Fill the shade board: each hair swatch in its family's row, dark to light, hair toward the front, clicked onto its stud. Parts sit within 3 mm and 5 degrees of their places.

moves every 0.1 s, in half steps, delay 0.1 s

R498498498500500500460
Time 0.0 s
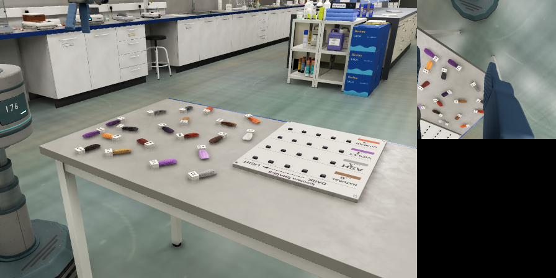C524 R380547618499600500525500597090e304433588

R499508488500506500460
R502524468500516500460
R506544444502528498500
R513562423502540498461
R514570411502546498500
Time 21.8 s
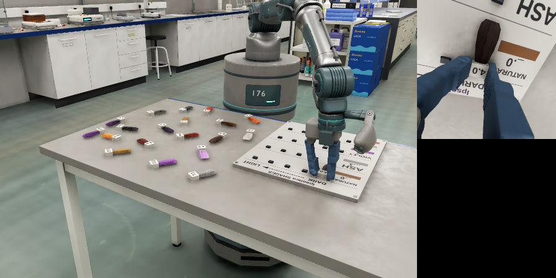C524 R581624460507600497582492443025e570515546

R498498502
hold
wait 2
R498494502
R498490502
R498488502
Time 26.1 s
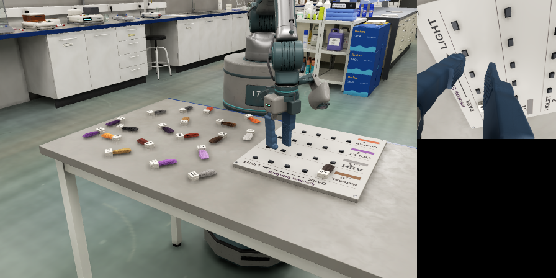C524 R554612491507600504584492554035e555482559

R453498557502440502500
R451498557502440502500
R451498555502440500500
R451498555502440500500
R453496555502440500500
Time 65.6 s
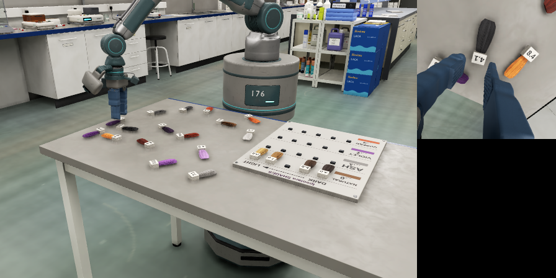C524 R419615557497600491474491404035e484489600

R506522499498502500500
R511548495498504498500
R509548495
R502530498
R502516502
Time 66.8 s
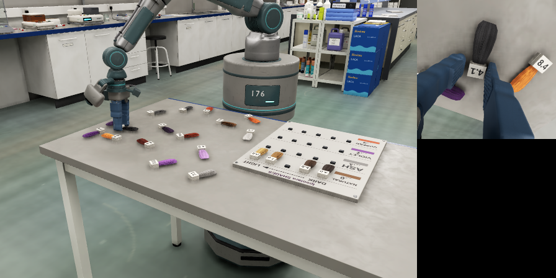C524 R420626557498600491473491404032e481496598

hold
hold
hold
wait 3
R504478500
R508458499500498502500
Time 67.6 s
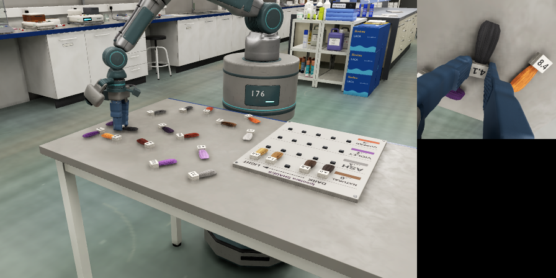C524 R420625556498600491473491404025e482495598

R525448493500494502500
R544450483500492500500
R570458470500486498500
R591470460500482498500
R600482457500480500500
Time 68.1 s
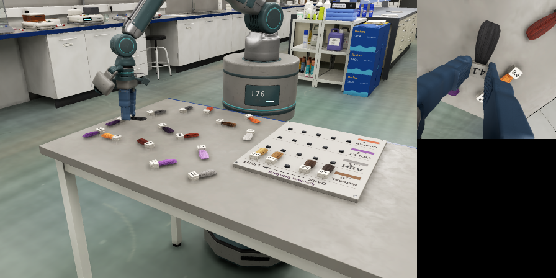C524 R435614550498600490483490402025e491482595

R601492459500480500500
R599496459500480498500
R599496459498480498500
R600496457498480498500
R600496457498480498500
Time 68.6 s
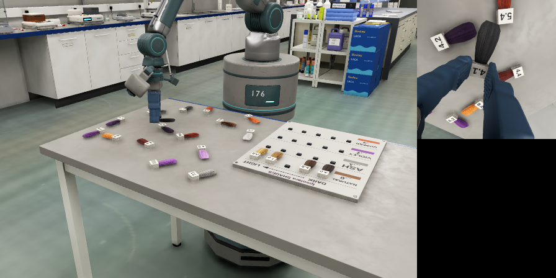C524 R461613538500600490502490401025e504474587

R599498459500480500500
R599496459500480500500
R601496459498480498500
R601498459498480498500
R600498457498478500500
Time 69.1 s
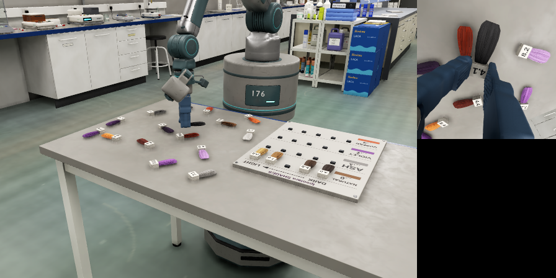C524 R488613526502599490521490403025e518471579

R600496457500480500500
R599496459500480498500
R599496459498480498500
R599498459498480498500
R601498459500480498500
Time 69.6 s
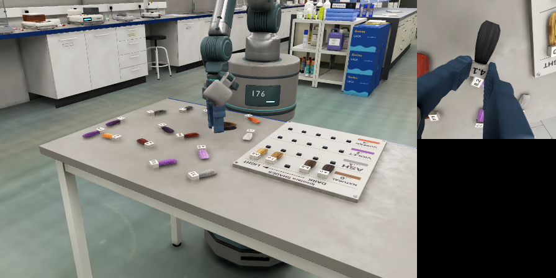C524 R515613514503599490539490409025e533470572

R601498459500480498500
R599496459498480500500
R597496459498480500500
R599496459498480498500
R600496457498480498500
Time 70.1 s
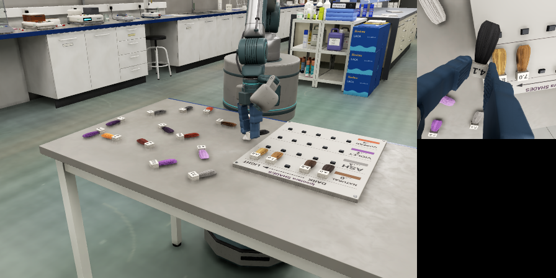C524 R542613503505599491556490418025e549472566

R599496459498480498500
R599496459498480498500
R597496459498480500500
R597498459500480500500
R597498459500480498500
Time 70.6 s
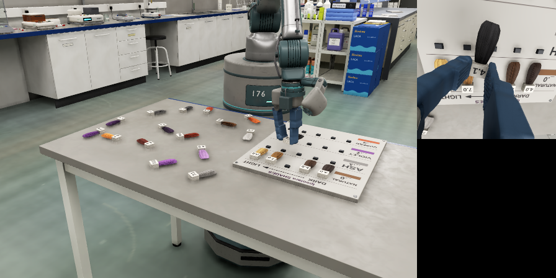C524 R569613491507599492571490430025e564478561

R597496461498480498500
R595496463498480498500
R582506467498482498500
R563518473498486498500
R538526484
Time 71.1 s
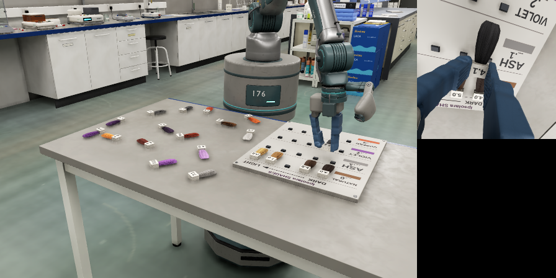C524 R594616480509599494582489444025e576487556

R519528492498496500500
R504516498
R500504500
R498496502
hold
hold
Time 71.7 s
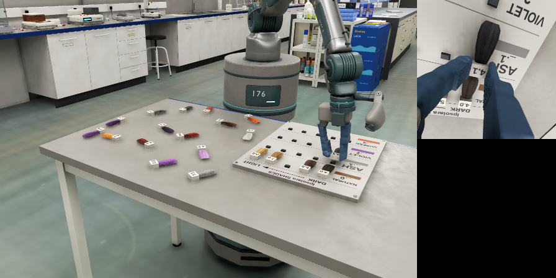C524 R595619479509599493583489445025e578491555

hold
R496498502
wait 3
R496500504
R495504506
R493506505502500500500
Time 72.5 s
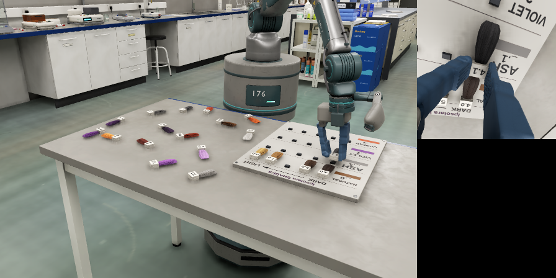C524 R595620479509599493583489445025e578491555

R493506505
R496508504
R498508502
R500508502
R500508502
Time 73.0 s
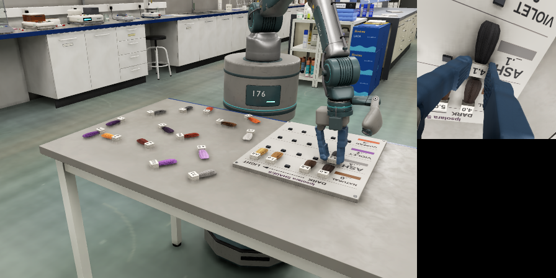C524 R594622480509599494583489445025e578493554

R498512502
R498510502
R498516502
R498520502
R498498500500500500500
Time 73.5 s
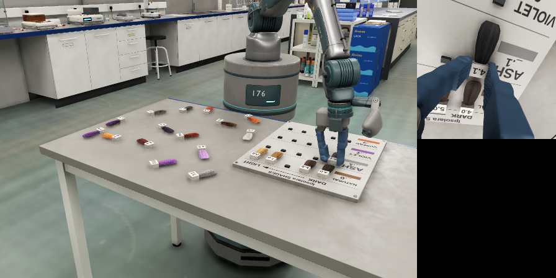C524 R594623480508599494583490445025e578495553

R498498502
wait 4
R496496502
R496494502
R496490502
hold
hold
R498490502500500500510
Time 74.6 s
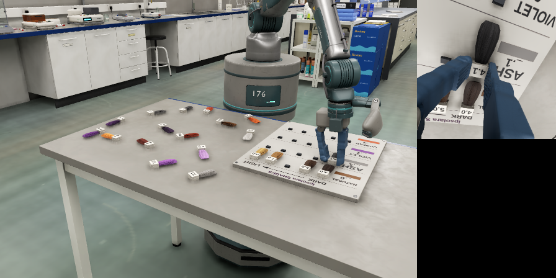C524 R594623480509599494582490444025e578494554

R498492502
hold
hold
hold
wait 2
R498476504
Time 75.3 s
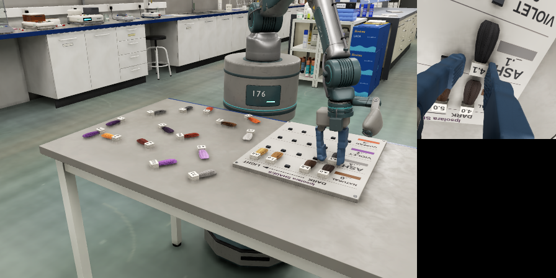C524 R594623480508599494582490444035e578494554

R493454507
R480442520
R465448538500498498500
R449468559502498498500
R433490575504498498500
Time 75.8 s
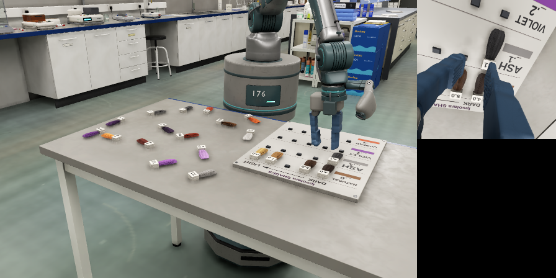C524 R587611487509599494583489445035e573481560

R426500580504498498500
R426498582504498498500
R426498582504498498500
R426498582504498498500
R426500582
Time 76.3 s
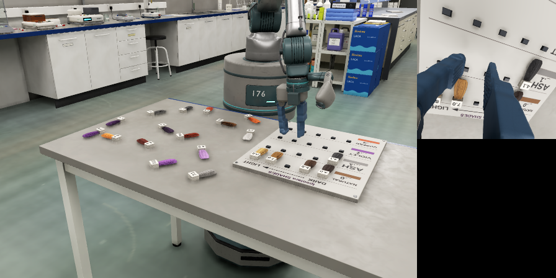C524 R567612509511599497584489446035e561469567

R426500582504498500500
R428498582504498498500
R428498582504498498500
R426500584504498500500
R426500582504498500500
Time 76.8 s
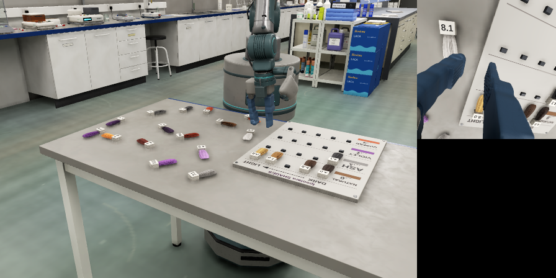C524 R547612532513599499584489448035e548462575

R428500582506498501500
R426498582
R426498582504498500500
R428500582504498498500
R426500582504498498500
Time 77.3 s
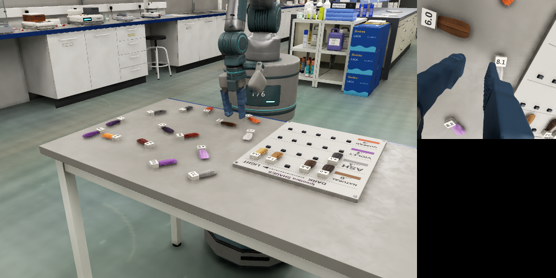C524 R527612554514599502585489449035e533459584

R426500582506498501500
R428500582
R428500582504498500500
R426498584504498500500
R426498584506498501500
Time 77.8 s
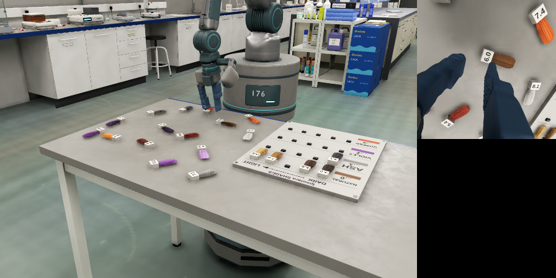C524 R507612576516599505586489450035e517458595

R428500582506498501500
R426500582506498501500
R426498582
R428498580506498501500
R437498571
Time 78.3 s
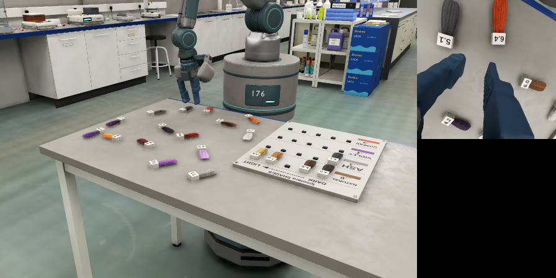C524 R488612598517598508586489451035e504459610

R447502558
R463512544504498502500
R473522529
R486516515
hold
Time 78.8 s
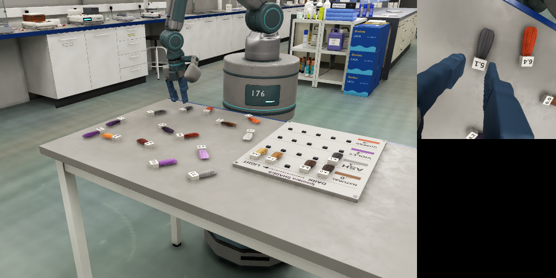C524 R478616608517598510587490451035e497463615

hold
hold
hold
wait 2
R504500500
hold
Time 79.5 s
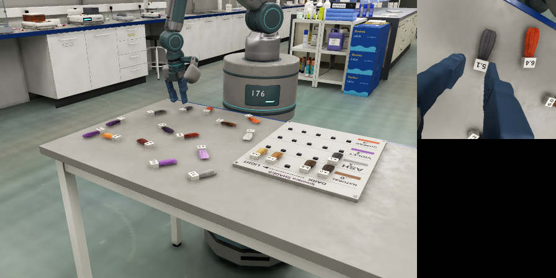C524 R478616608516598510587491451035e497463615

hold
hold
R512518501
R520538502500502500500
R516540502
R506530503
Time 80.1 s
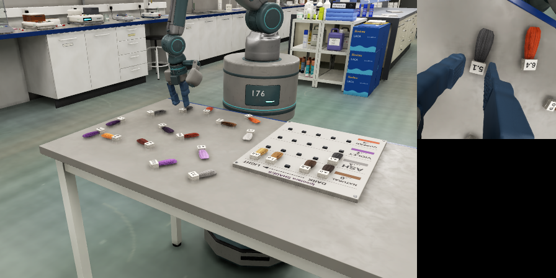C524 R481622608517598511586491451035e493467613

R502516502
R502506502
hold
R502500500
hold
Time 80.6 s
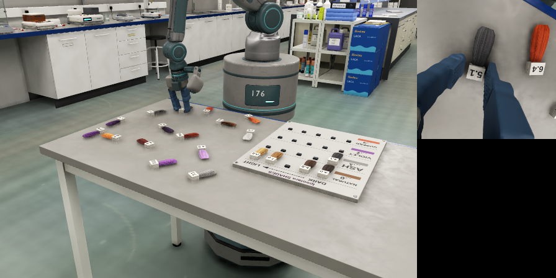C524 R481625608516598511586491451035e491470612

hold
R502496502500500500465
hold
hold
hold
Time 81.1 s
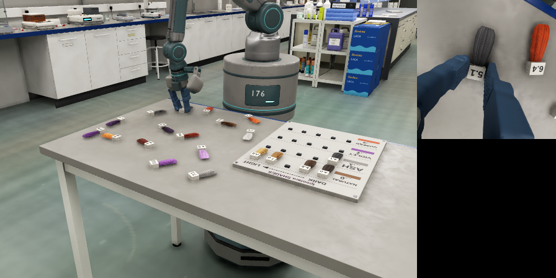C524 R481625608516598511586491451025e491470612

hold
hold
R504478500
R506460499
R518450484
R532450463
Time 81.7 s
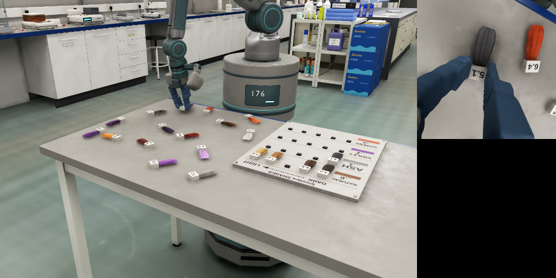C524 R482620608516598510586491451025e497464612

R553458442500502500500
R569472427
R574486420498502498500
R574494418498504498500
R574498418
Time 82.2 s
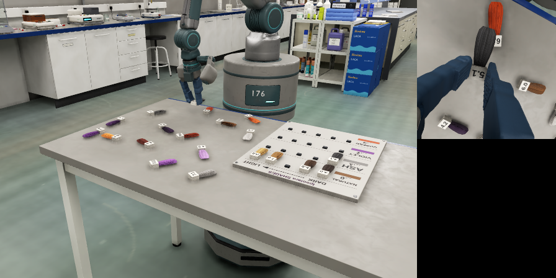C524 R497612590516598511586492449025e512458600

R574498418498502498500
R574498418
R574498418496504498500
R574498418
R574496420
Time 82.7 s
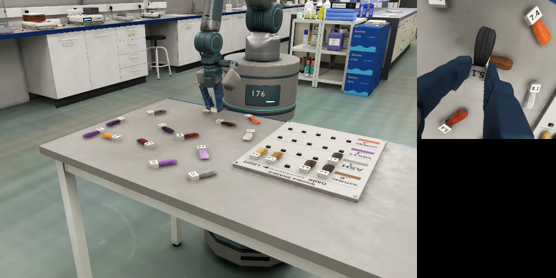C524 R517612567516598511584492447025e526460587

R574496418498502498500
R574498418498504498500
R574498418
R572498418498502498500
R574498418498502498500
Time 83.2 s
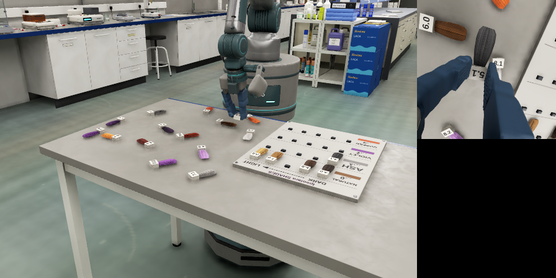C524 R536612544517598510584492446025e540463576

R574498418498504498500
R572496418
R572498418498502498500
R572498418498504500500
R572498418
